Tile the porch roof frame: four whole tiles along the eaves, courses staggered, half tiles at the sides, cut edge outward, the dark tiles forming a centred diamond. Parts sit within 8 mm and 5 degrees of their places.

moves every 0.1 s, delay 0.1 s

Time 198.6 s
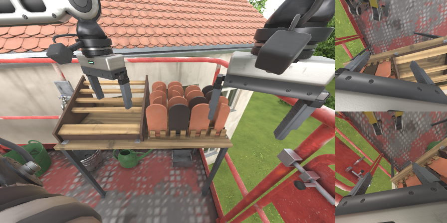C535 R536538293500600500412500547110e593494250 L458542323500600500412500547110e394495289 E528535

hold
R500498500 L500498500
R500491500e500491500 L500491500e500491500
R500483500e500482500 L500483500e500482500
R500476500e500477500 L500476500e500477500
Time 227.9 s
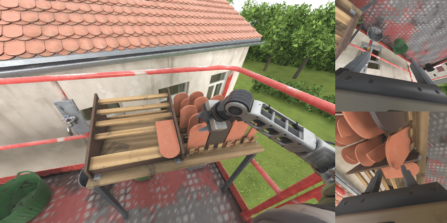C537 R537587345474585546511550414052e607566282 L369549268467593518426487435110e379507187 E479537

R549491513486496504500
R550494513486497503500
R552498513487497502500
R552500513487498502500
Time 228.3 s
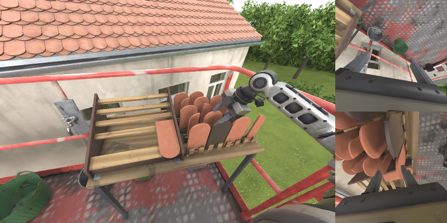C537 R558582351466591525515532406052e612559280 L369549268467593518426487434110e379507187 E479537

R553503511487499502500
R552505510488499501500
R548507509489498501500
R542508507489498501500
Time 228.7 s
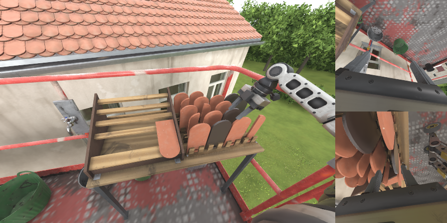C537 R580583356462592507517514402052e612552284 L369549268467593518426487435110e379507187 E479537

R530508504491499501500
R518508502493499500500
R508505501496499499500
hold
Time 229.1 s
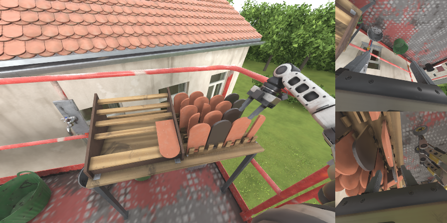C537 R594586358460591494519502402052e608551291 L369549268467593518426487435110e379507187 E479537

hold
R500501500500500500500
hold
hold
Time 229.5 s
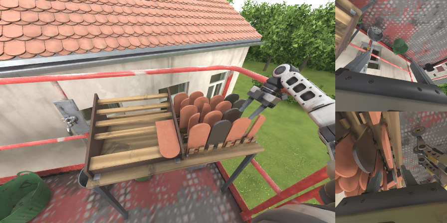C537 R595586358460592492519500402052e607551292 L369549268467593518426487434110e379507187 E479537

R499518500
R499534500
R500536500
R500526501
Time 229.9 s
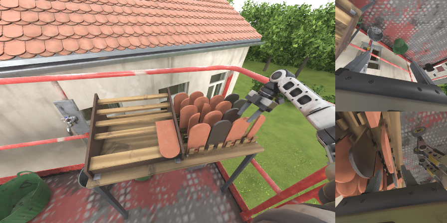C537 R594593358460591492519500402052e607553292 L369549268467593518426487434110e379507187 E479537

R500514500
R500505500
hold
R500500500500499500460
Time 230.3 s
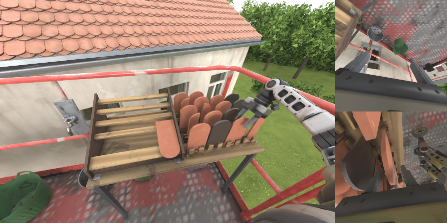C537 R594601358460591492519500402052e606556291 L369549268467593518426487434110e379507187 E479537

R500500500499499500460
R500500500499500500460
R500500500500501500484
hold
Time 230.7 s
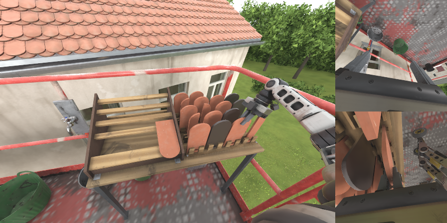C537 R594601358460591492520500402010e606556292 L369549268467593518426487434110e379507187 E479537

R500500500500500500500
R500498500
R500489500
R500477500e504488501
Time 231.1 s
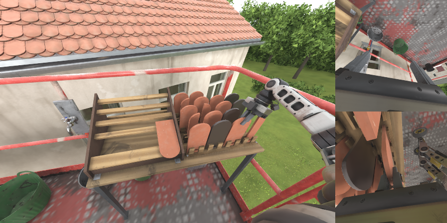C537 R594601358460591492519500402010e606556292 L369549268467593518426487435110e379507187 E479537

R500466500
R500458500501500500500
R499454501504501500500e508480498
R498451502506503500500e510478493
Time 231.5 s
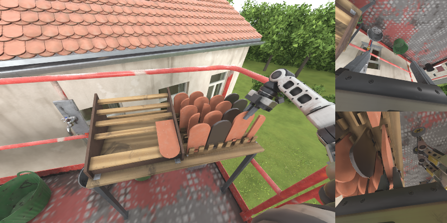C537 R594591358460591492520500402010e607551292 L369549268467593518426486434110e379507187 E479537

R495449501508506498500
R491447502509509497500
R486448501510510495500
R480450501511510495500
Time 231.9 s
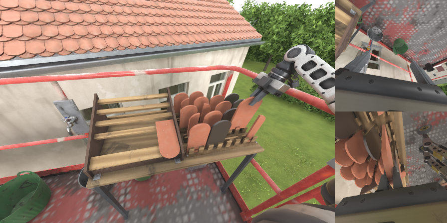C537 R593570359463593503514508401010e612542289 L369549268467593518426486434110e379507187 E479537

R473455501513510495500
R467462501514510495500
R461471500515509494500
R455479499517506494500
